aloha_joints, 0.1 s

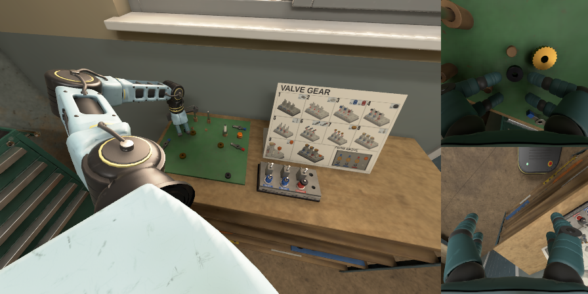R joints -5 135 22 118 -44 80 125, 376 -262 305, 0 0 -100, 0 100 0, 112, tips 19 -66 131, 19 66 131, -19 66 131, -19 -66 131. L joints 70 100 -96 87 -84 64 -121, 308 609 9, 0 0 -100, -29 -96 0, 33, tips 19 24 109, 19 -25 109, -19 -24 109, -19 24 109. Torso joints 690. Base. Head 51 50. Camera 100 61 565, 40 50 -77, 78 -63 0
[1.214, 1.746, -1.682, 1.512, -1.475, 1.115, -2.120, 0.29, 0.019, 0.024, 0.109, 0.019, -0.025, 0.109, -0.019, -0.024, 0.109, -0.019, 0.024, 0.109, -0.095, 2.360, 0.392, 2.054, -0.766, 1.401, 2.184, 1.00, 0.019, -0.066, 0.131, 0.019, 0.066, 0.131, -0.019, 0.066, 0.131, -0.019, -0.066, 0.131, 0.690, 0.000, 0.000, 0.000, 0.889, 0.875]

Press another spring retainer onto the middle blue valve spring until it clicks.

[1.214, 1.746, -1.682, 1.513, -1.475, 1.115, -2.120, 0.21, 0.019, 0.019, 0.109, 0.019, -0.020, 0.109, -0.019, -0.019, 0.109, -0.019, 0.019, 0.109, -0.095, 2.360, 0.392, 2.054, -0.766, 1.401, 2.184, 1.00, 0.019, -0.066, 0.131, 0.019, 0.066, 0.131, -0.019, 0.066, 0.131, -0.019, -0.066, 0.131, 0.690, 0.000, 0.000, 0.000, 0.888, 0.875]
